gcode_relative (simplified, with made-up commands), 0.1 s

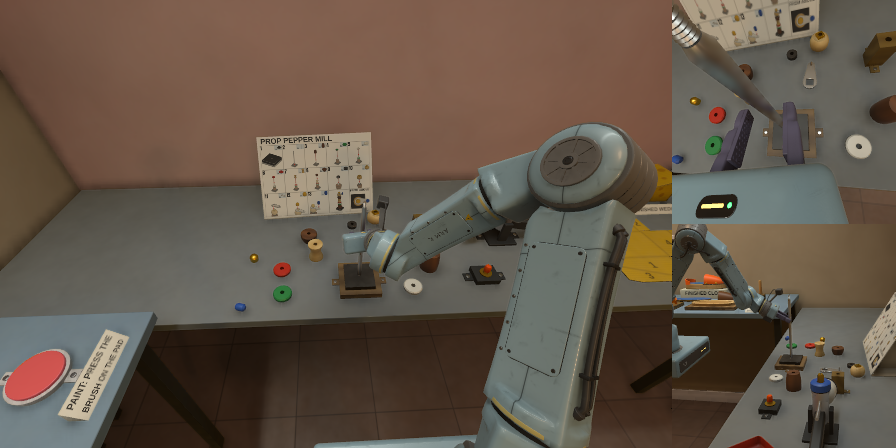R 598 71 201, 86 11 -49, 13 -99 2, 36. Camera 24 181 739, 75 -3 -66, -5 -100 0

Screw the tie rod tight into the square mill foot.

G91 G1 X1.0 Y-0.8 Z13.3 A0.0 B2.2 C2.2 S36.5
